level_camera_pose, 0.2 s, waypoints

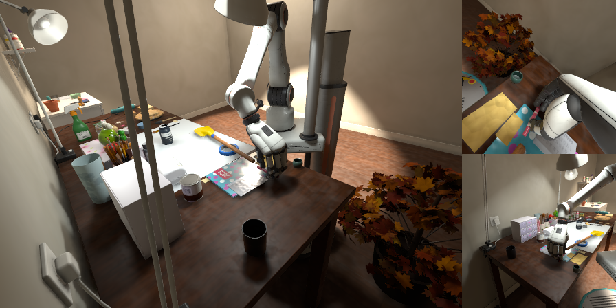R 104 472 709, -9 99 10, 76 13 -64, 33, tips 22 40 176, 31 95 178, 5 94 178, -18 95 173, -39 98 155. Camera 507, -5 49 87, 100 9 0
R526618427491599510576513436033t500500500i500500500m500500500r500500500l500500500

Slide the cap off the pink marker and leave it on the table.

R526619427491599509575513435037t495495501i498499500m501500500
